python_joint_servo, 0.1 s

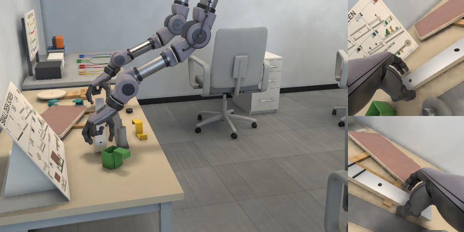R joints 11 -4 56 4 -29 2, 511 -210 800, 1 15 -99, 100 -4 0, 56, tips 15 11 124, 24 82 125, 5 82 125, -11 40 66, -27 38 59. L joints 16 0 49 3 -28 -4, 532 263 801, 0 0 -100, -100 4 0, 56, tips 15 -11 124, 24 -82 125, 5 -82 125, -11 -40 66, -27 -38 60. Torso joints 657. Base. Camera 563 1538 1336, -22 -91 -34, -97 24 -1
right.servo_j([0.186, -0.065, 0.981, 0.076, -0.509, 0.032])
right.gripper.move(0.056)
right.move_thumb(0.015, 0.011, 0.124)
right.move_index(0.024, 0.082, 0.125)
right.move_middle(0.005, 0.082, 0.125)
right.move_ring(-0.011, 0.040, 0.066)
right.move_little(-0.027, 0.038, 0.059)
left.servo_j([0.273, -0.005, 0.862, 0.044, -0.487, -0.076])
left.gripper.move(0.056)
left.move_thumb(0.015, -0.011, 0.124)
left.move_index(0.024, -0.082, 0.125)
left.move_middle(0.005, -0.082, 0.125)
left.move_ring(-0.011, -0.040, 0.066)
left.move_little(-0.027, -0.038, 0.060)
torso.move(0.657)
base.move(0.000, 0.000, 0.000)

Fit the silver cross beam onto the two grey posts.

right.servo_j([0.212, -0.063, 0.895, 0.083, -0.448, 0.025])
right.move_index(0.023, 0.082, 0.125)
left.servo_j([0.306, -0.006, 0.762, 0.047, -0.418, -0.079])
left.move_thumb(0.015, -0.012, 0.124)
left.move_index(0.023, -0.083, 0.125)
left.move_little(-0.027, -0.038, 0.059)
